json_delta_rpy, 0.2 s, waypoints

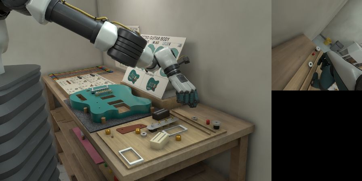R 200 -679 900, 1 1 -100, -80 -60 -1, 15, tips 17 26 106, 17 68 108, 6 43 74, -10 40 66, -21 39 60. Base. Camera -728 -536 1272, 95 6 -30, 4 -100 -7

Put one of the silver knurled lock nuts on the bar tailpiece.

{"arm": {"position": {"x": -12.4, "y": -24.7, "z": -27.1}, "rotation": {"roll": -0.7, "pitch": 0.2, "yaw": -5.1}, "thumb": {"thumb_x": 0.1, "thumb_y": 0.0, "thumb_z": -0.3}, "index": {"index_x": -0.4, "index_y": 0.2, "index_z": -0.3}, "middle": {"middle_x": 0.0, "middle_y": 0.5, "middle_z": 0.1}, "ring": {"ring_x": 0.0, "ring_y": 0.0, "ring_z": 0.4}, "little": {"little_x": 0.4, "little_y": -0.7, "little_z": 0.0}}, "base": {"forward": -0.1, "left": 0.1, "turn_left": 0.0}}
